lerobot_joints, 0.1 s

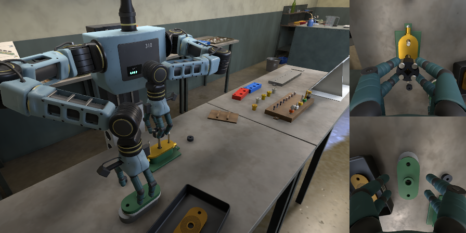R joints 101 64 -114 108 -90 75 45, 451 -292 88, 0 0 -100, -100 2 0, 69, tips 19 -43 131, 19 43 131, -19 43 131, -19 -43 131. L joints 82 0 -87 101 -98 94 98, 322 -97 129, 1 0 -100, 100 -2 1, 27, tips 19 22 131, 19 -21 131, -19 -23 131, -19 22 131. Torso joints 732. Base. Camera 834 -503 554, -63 60 -49, 70 72 -2
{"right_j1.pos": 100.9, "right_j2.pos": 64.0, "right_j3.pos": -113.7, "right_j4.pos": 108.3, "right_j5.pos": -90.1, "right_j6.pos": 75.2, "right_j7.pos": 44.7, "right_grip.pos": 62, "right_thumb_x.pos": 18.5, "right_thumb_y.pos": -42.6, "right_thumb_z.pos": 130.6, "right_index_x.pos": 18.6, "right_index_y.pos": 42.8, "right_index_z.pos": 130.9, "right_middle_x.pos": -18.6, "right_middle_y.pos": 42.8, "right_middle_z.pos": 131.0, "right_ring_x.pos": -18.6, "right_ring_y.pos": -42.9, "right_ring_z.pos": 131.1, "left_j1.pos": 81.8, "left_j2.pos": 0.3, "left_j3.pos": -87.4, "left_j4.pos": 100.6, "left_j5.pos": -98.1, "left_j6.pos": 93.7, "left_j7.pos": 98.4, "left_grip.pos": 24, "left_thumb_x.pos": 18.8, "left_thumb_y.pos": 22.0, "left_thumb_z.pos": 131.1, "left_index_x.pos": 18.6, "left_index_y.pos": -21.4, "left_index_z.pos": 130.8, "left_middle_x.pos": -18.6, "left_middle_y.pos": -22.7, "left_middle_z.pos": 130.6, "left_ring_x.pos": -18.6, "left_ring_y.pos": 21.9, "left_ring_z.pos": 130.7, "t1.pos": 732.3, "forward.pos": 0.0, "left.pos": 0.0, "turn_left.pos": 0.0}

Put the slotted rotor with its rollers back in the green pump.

{"right_j1.pos": 100.9, "right_j2.pos": 64.0, "right_j3.pos": -113.7, "right_j4.pos": 108.4, "right_j5.pos": -90.1, "right_j6.pos": 75.2, "right_j7.pos": 44.7, "right_grip.pos": 62, "right_thumb_x.pos": 18.5, "right_thumb_y.pos": -42.9, "right_thumb_z.pos": 130.6, "right_index_x.pos": 18.6, "right_index_y.pos": 42.8, "right_index_z.pos": 130.9, "right_middle_x.pos": -18.6, "right_middle_y.pos": 42.9, "right_middle_z.pos": 131.0, "right_ring_x.pos": -18.6, "right_ring_y.pos": -43.5, "right_ring_z.pos": 131.1, "left_j1.pos": 81.6, "left_j2.pos": 0.3, "left_j3.pos": -87.5, "left_j4.pos": 100.3, "left_j5.pos": -98.3, "left_j6.pos": 93.6, "left_j7.pos": 99.5, "left_grip.pos": 11, "left_thumb_x.pos": 18.5, "left_thumb_y.pos": 14.8, "left_thumb_z.pos": 129.3, "left_index_x.pos": 19.6, "left_index_y.pos": -9.5, "left_index_z.pos": 126.6, "left_middle_x.pos": -17.6, "left_middle_y.pos": -8.8, "left_middle_z.pos": 126.6, "left_ring_x.pos": -17.6, "left_ring_y.pos": 9.8, "left_ring_z.pos": 126.7, "t1.pos": 732.4, "forward.pos": -0.2, "left.pos": 0.2, "turn_left.pos": 0.0}
